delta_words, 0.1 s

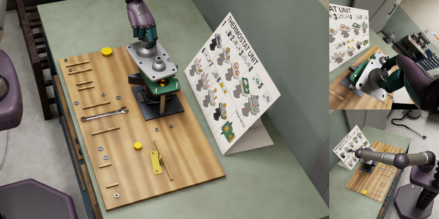R -8 1035 1209, 4 100 -7, 45 -8 -89, 29, tips 15 24 124, 24 68 126, 6 69 126, -10 43 56, -22 42 51. Base. Camera 2104, 4 75 66, 100 -5 0

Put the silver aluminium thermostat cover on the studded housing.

R right 28 down 16 near 9 cw 6 close 15t504530490i498484495m500482492r500499500l500500500
